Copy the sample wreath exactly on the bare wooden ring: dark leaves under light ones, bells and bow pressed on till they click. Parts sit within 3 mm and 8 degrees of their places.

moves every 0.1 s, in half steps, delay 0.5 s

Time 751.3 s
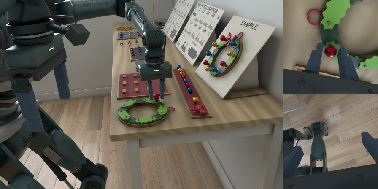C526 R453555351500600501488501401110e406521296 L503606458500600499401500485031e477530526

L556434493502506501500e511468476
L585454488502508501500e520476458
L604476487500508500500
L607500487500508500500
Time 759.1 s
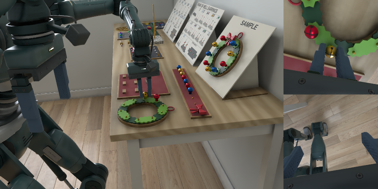C526 R453555351500600501488501401110e406521296 L493606464501600500401501485020e472529533

L500474500
L504450501e494474508
L527432508500502500500e495466503
L552432515500504500500e495468503
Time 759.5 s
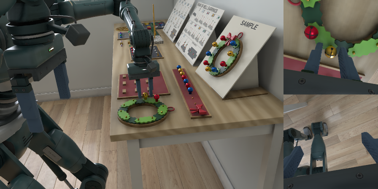C526 R453555351500600501488501401110e406521296 L493607464501600500401501485031e472529533

L580448522499506502500e501478496
L599472526500506503500e511490483
L609488529502508501500
L609500529500508500500
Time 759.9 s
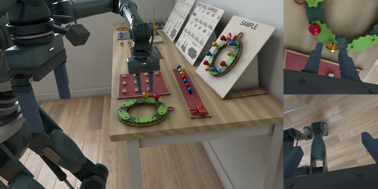C526 R453555351500600501488501401110e406522296 L493600464501600500401501486031e471527533

L603512530500506500500
L595522528501506498500
L572536521501506498500
L550546514
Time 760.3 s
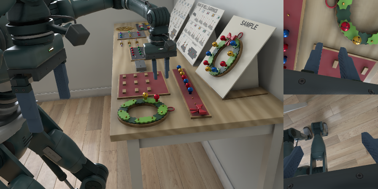C526 R453555351500600501488501401110e406522296 L511590469500600500401500490031e472522532

L526544505501502498500e509516482
L512536501
L503520500
hold
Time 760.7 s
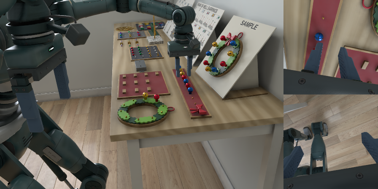C526 R453555351500600501488501401110e406522296 L533594475500600500400500495031e478526523

L500500500
hold
L500502500
L500520500
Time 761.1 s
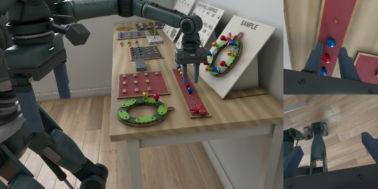C526 R453555351500600501488501401110e406521296 L537601476500600500400500496031e479529521

L500536500
L499540502
L500530500
L500518500
hold
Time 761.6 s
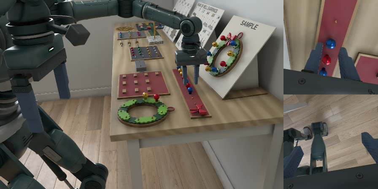C526 R453555351500600501488501401110e406521296 L537603476500600500400500496031e479530521

hold
L500500500500500500480
hold
hold
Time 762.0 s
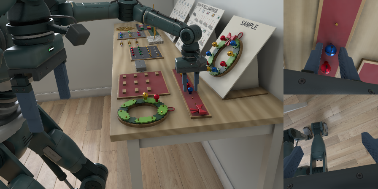C526 R453555351500600501488501401110e406521296 L537610476500600500400500496031e480534520

hold
hold
hold
L498474499
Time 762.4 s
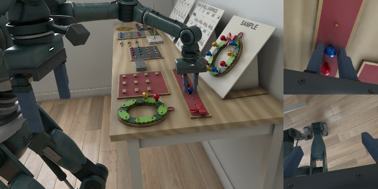C526 R453555351500600501488501401110e406521296 L537610476500600500400500496022e480534520

L494446498
L478422496500498500500e487456523
L455420490500496500500e485454529
L427436483500494500500e475462542
L404458476499494502500e472474542
L393480475499496502500e475482536
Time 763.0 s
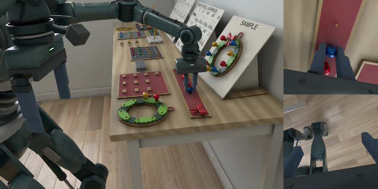C526 R453555351500600501488501401110e406521296 L537608476500600500400500496020e480533520

L388494474500496503500
L387502473500494503500
L385506471500494503500
L393512472500494500500
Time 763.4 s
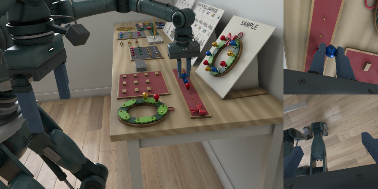C526 R453555351500600501488501401110e406521296 L528593474501600500400501494020e476525526

L403520475e498502503
L424532481499496502500
L445540485
L471542492
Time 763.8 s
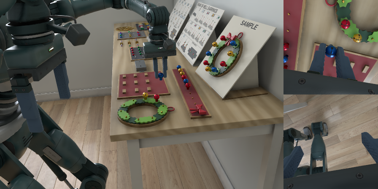C526 R453555351500600501488501401110e406522296 L505590468501600500401501490020e471522534

L488534496
L497520500500498500500
hold
L500500500
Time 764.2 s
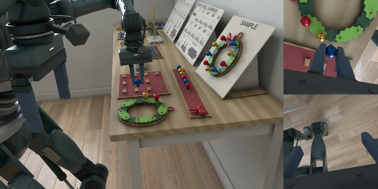C526 R453555351500600501488501401110e406522296 L485594463501600500401501487020e470523535

hold
L500502500
L500512500
L500524503
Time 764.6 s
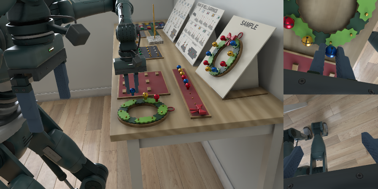C526 R453555351500600501488501401110e406522296 L481601462500600500401500486020e471526534

L500524503
L500518500
L500514500
L500514500
L500516500
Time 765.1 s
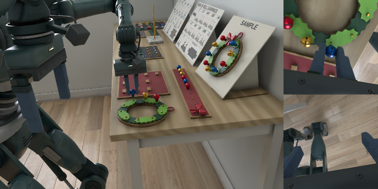C526 R453555351500600501488501401110e406522296 L481603462500600500401500485020e471528534

L500520500
L500522500
hold
L500512500
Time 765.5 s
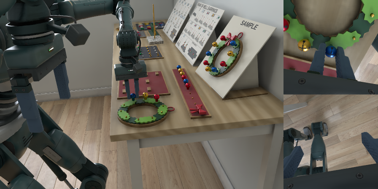C526 R453555351500600501488501401110e406522296 L481606463500600500401500485020e471529534

L500504500
L500500500
L500496500
hold
L500496500
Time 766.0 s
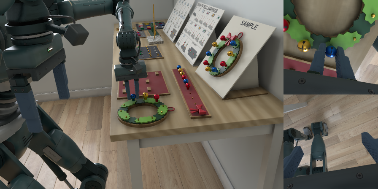C526 R452555351501600501488501401110e406522296 L481606462501600500401501485020e471530534

hold
hold
L500502500
L500504500500500500511
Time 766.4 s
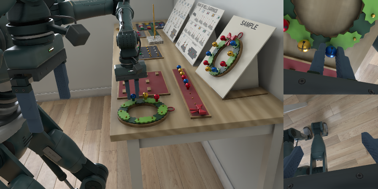C526 R453555351500600501488501401110e406522296 L481606462501600500401501485020e471530534

hold
hold
hold
L500498500
L500478500e499480502
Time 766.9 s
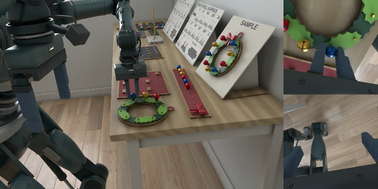C526 R453555351500600501488501401110e406522296 L481606463500600500401500485020e471529534

L502454501
L518436509500502500500
L538434517500504500500
L565448528500504500500
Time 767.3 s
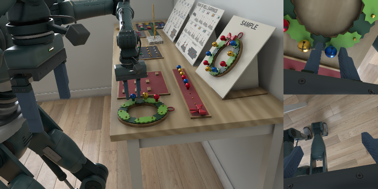C526 R453555351500600501488501401110e406522296 L481606463500600500401500485031e471530534

L581468536500504500500
L594484543500504500500
L596494542500506500500
L596498542
